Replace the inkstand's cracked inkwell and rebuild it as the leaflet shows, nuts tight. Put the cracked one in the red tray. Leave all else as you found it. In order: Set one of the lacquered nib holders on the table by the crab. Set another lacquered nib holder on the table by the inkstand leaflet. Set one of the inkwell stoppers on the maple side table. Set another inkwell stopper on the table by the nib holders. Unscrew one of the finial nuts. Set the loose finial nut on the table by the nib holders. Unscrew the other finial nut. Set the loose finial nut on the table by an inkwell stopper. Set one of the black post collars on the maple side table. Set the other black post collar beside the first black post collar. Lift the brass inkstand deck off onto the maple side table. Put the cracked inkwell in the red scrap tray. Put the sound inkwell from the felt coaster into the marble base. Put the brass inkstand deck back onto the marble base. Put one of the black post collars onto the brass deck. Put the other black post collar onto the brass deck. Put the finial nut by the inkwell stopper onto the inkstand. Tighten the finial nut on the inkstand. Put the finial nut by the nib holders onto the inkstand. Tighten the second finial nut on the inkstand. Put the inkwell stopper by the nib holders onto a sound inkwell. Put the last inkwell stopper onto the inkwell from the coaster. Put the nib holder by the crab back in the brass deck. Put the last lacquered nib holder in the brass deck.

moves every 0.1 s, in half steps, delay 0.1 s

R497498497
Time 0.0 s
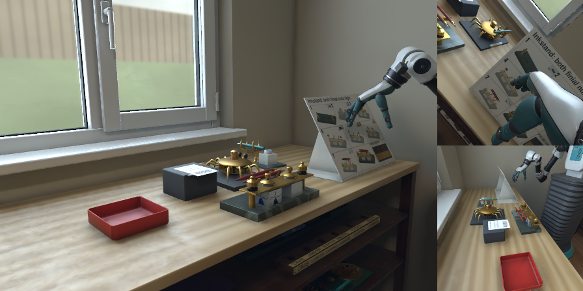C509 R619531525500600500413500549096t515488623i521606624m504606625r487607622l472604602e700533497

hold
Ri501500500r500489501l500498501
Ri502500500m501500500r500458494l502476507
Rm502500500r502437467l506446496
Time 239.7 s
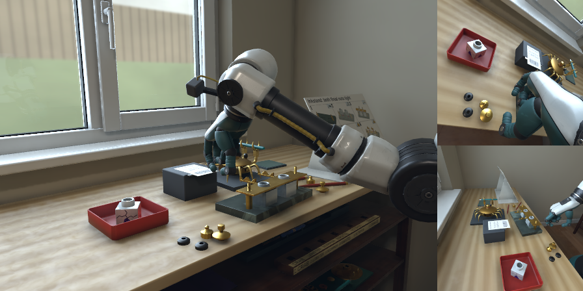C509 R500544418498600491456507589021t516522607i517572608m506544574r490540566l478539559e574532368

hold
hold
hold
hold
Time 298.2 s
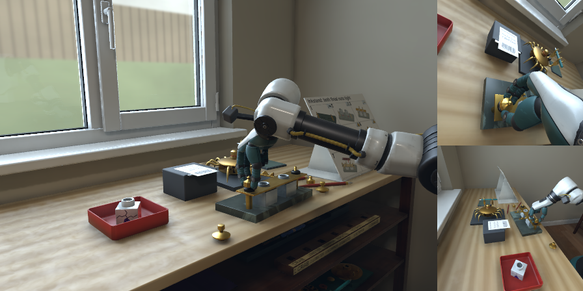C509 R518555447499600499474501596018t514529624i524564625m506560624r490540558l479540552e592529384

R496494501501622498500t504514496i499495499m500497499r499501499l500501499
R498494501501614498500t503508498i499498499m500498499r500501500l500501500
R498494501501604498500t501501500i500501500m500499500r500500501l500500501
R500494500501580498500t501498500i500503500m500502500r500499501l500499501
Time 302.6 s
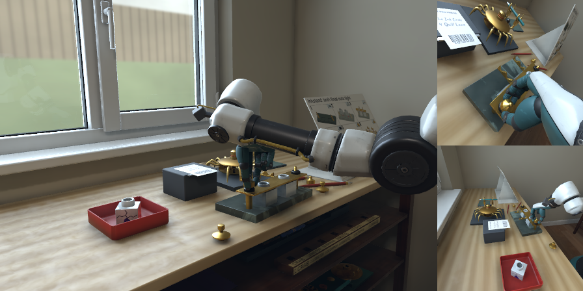C509 R518556447499600499548501588017t512529624i524561625m506561624r490543556l478541551e569523377

R500494500501536498500t502497500i500504500m500503500
R501494498500470500500t502496500i500506500m500504500
R503498497498418501500
R503496497500396500500m500502500
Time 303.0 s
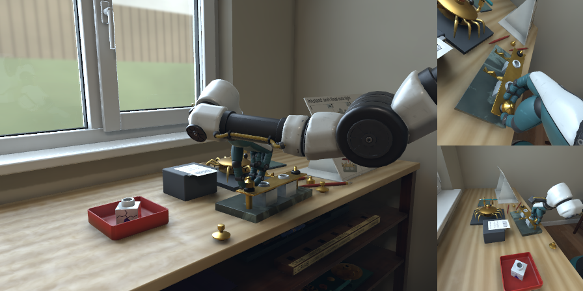C509 R517555448500600500570500572025t513524624i524565625m506564624r490543556l478541551e562516378

R503496497500384500500t501500500i500502500m500503500r500498503l501498502
R501496496500380500500r500497503l501498503
R499496496501380502500r500497503l500499505
R499496498501380502500m500502501r500500505l500499503
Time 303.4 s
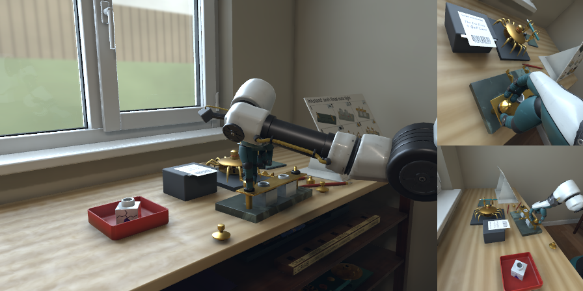C509 R518555447501600499502501600030t514523624i524569625m506568624r490540558l479540553e583529380

R501496498499382502500t501500500i500501500r500500504l500499503
R501496498499384502500l501499502
R499494498499390502500r500500502
R499494498499400502500r500500502l500500502
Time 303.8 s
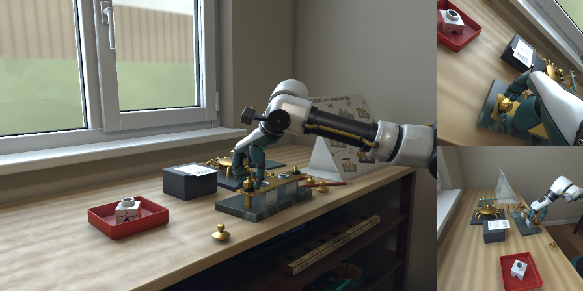C509 R518556447501600500429501570031t515523624i524570625m506570625r490540563l479538557e604525392

R499494498499406502500t500504500i500496500m500495500r500501503l500501502
R500496500499410502500
R500496500498410501500t500504500i500496500m500495500
R502496499498410501500t500504500i500496500m500497500
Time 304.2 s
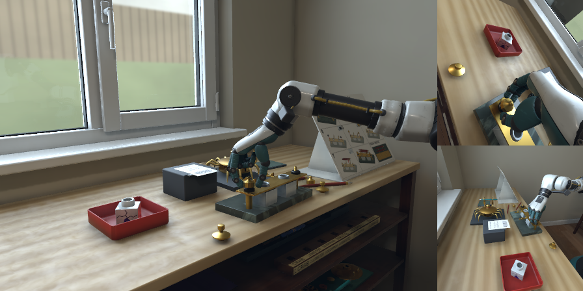C509 R518555447501600501401500511025t515526624i524567625m506566625r490540566l479539559e607515401

R499494498498414501500i499500500m500498500
R501494498498470501500t500499500i499499500m500499500
R503494497500538500500t500506498i499495498m500496498r500500499l500500499
R507494496500582500500t501516496i499491498m500493497r500500497l500500497
